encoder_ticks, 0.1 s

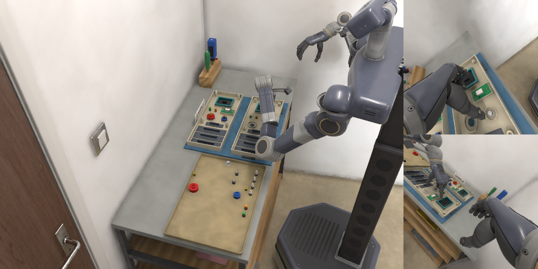R joints 89 47 -36 105 89 -108 -31, 353 -387 231, 11 22 -97, 84 50 21, 66, tips 14 6 125, 21 87 126, 4 87 125, -12 88 122, -28 89 109. L joints 2 45 -54 85 51 -78 -20, 427 -113 80, -3 3 -100, -20 98 4, 71, tips 15 12 123, 16 -105 124, 6 -43 75, -10 -40 66, -22 -39 60. Torso joints 589. Base. Camera -84 1281 1228, 41 -63 -66, -86 -51 -5
3061,2582,1636,3244,3058,824,1700,66,14,6,125,21,87,126,4,87,125,-12,88,122,-28,89,109,2070,2564,1439,3011,2629,1155,1826,71,15,12,123,16,-105,124,6,-43,75,-10,-40,66,-22,-39,60,589,0,0,2048

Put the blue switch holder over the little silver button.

3061,2582,1636,3244,3058,824,1700,66,15,6,125,21,87,126,4,87,125,-12,89,122,-27,90,109,2081,2559,1439,3023,2628,1147,1826,67,15,6,123,15,-102,124,6,-43,74,-10,-40,66,-21,-39,60,589,0,0,2048
